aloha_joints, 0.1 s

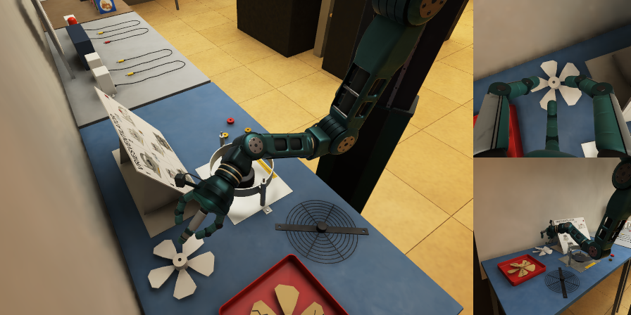R joints 36 8 101 48 -47 105, 555 -250 130, 61 -33 -72, -79 -34 -51, 49, tips 0 -33 153, 29 17 153, -28 16 152. Torso joints 765. Base. Camera 760 40 717, -57 -39 -72, -53 85 -4
[0.620, 0.146, 1.764, 0.839, -0.813, 1.838, 0.33, 0.000, -0.033, 0.153, 0.029, 0.017, 0.153, -0.028, 0.016, 0.152, 0.765, 0.000, 0.000, 0.000]

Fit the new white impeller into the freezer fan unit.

[0.620, 0.151, 1.788, 0.820, -0.833, 1.867, 0.34, 0.000, -0.033, 0.153, 0.029, 0.017, 0.153, -0.029, 0.016, 0.152, 0.742, 0.000, 0.000, 0.000]
